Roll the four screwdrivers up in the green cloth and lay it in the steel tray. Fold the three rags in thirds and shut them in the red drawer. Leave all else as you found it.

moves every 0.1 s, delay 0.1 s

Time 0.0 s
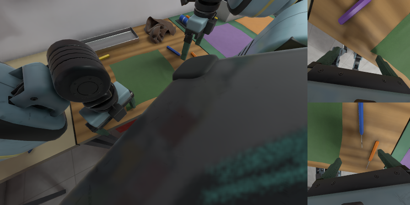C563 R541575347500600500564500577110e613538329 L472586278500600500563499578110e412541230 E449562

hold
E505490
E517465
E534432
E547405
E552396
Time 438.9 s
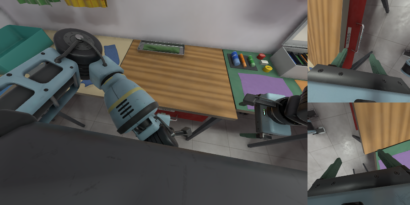C561 R584598284505597523518476595110e641537221 L509617289510584553484554417068e451546311 E510560

L476481507493500501500
L473481509493500501508
L470482511492500502500
L469482511493500502506
L468485511494500501500
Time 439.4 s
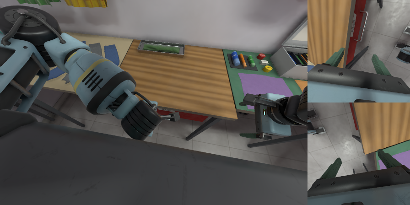C561 R584598284505597523518476595110e641537221 L494606294508592539483540410089e425534312 E510560

L469487511494500501506
L471488512495499501500e456487488
Re500497500 L472489512495499501505e461489486
L473491511496500501500e462493485
L473491512496500501505e465494482
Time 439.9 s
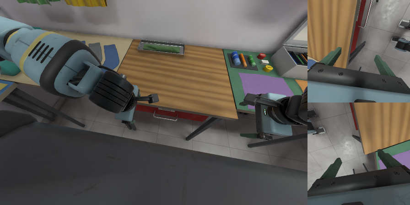C561 R584598284505597524518476595110e641536221 L478599301506595530482531407101e402529305 E510560

L472494512496500501500
L472494513497500501504
L473494513497500501500
L475496512
L484498508
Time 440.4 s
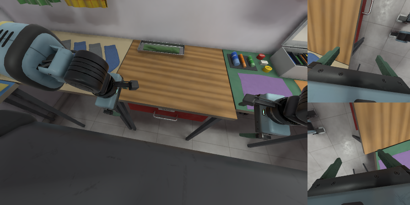C561 R584598284505597523518476595110e641536221 L465596307505597525482525405110e387528297 E510560

hold
hold
hold
hold
hold
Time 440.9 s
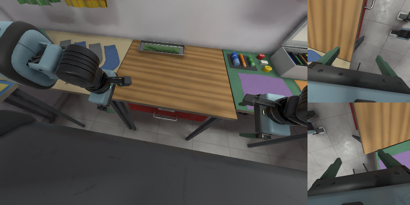C561 R584598284505597523518476595110e641536221 L461595309505597524482525405110e383529294 E510560

L500500500499500500500
hold
hold
hold
hold
hold
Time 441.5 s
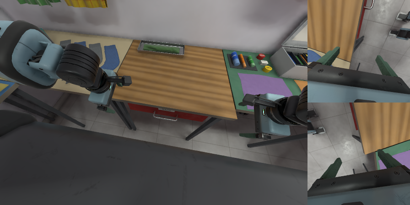C561 R584598284505597523518476595110e641536221 L461595309505597524482524405110e383529294 E510560

hold
hold
hold
hold
hold
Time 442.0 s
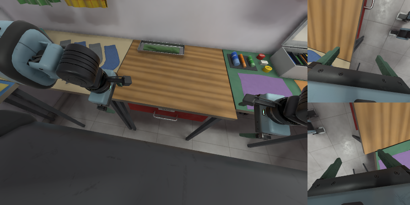C561 R584598284505597523518476595110e641536221 L461595309505597524482524405110e383529294 E510560

done
